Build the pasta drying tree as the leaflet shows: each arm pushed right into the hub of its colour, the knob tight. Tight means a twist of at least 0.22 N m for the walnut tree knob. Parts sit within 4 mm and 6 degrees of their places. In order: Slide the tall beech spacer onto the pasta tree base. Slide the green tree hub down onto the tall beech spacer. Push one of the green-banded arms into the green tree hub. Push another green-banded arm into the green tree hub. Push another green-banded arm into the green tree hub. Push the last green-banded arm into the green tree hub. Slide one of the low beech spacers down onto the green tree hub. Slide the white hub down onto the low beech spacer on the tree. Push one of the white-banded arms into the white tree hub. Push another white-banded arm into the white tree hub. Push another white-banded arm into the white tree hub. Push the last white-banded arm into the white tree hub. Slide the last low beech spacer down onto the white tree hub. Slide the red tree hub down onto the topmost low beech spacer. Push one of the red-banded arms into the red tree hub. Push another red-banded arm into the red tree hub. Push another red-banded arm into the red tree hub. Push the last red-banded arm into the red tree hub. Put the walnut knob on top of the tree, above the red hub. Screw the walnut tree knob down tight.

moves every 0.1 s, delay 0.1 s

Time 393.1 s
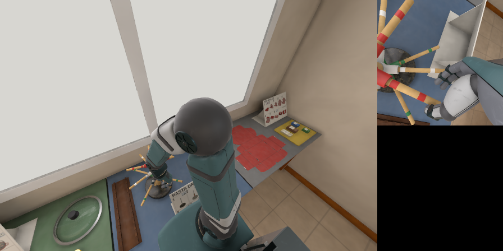C542 R456667323443582490581558509043t515518624i524577625m506576625e503535291

R497485491500496500500
R501478489500494501500t499501500
R503475498501487503500t499497501
R503476511503480504500t499496501
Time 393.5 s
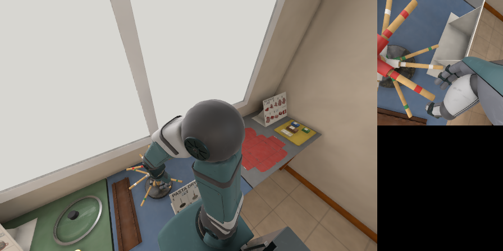C542 R456662319444582487581558513039t516522624i524577626m506576625e508533286

R500477521505472506500t500496500
R496479523507466506500
R494481521509464506500
R493484519511463505500
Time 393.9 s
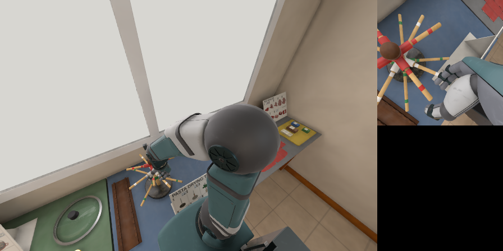C542 R455651326447579469561561550044t515518624i524577626m506576625e516532281

R492487517512463504500
R491490516513463503500
R490492514514463502500
R490493513515464501500
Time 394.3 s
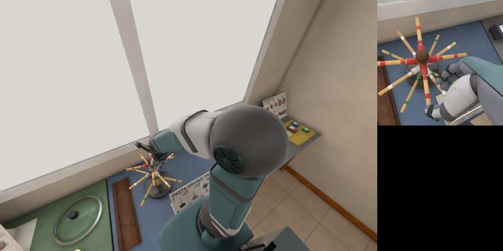C542 R453647332460582459528553580044t515517624i524577626m506576625e516532281

R490495511516465500500
R490496511517465499500
R490497510518465498500
R490498510518465497500
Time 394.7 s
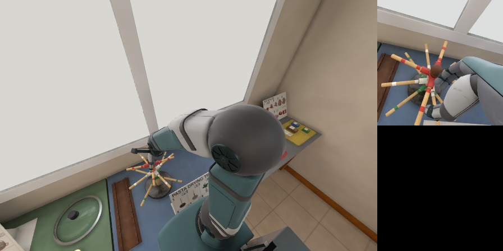C542 R449645338484592465477531592044t515517624i524577626m506576625e516532282

R491500509519466496500
R491501509520467496500
R492503508521467495500
R492504508521468494500
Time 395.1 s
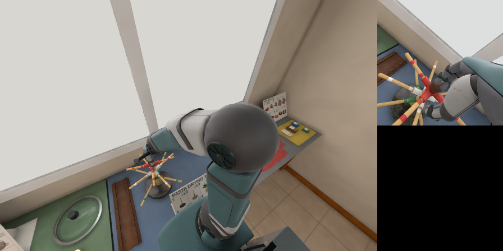C542 R446645343502599488436510576044t515517624i524577626m506576625e514532283

R492506509522469493500
R493507509523470493500
R494509508524471493500
R494512507523473493500
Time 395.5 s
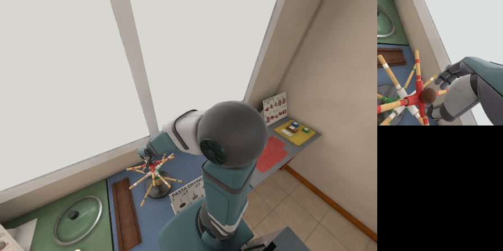C542 R444647348510597523409499542044t515517624i524577626m506576625e511533286

R496517506517480494500
R497522504511488496500
R499522502
R500520500
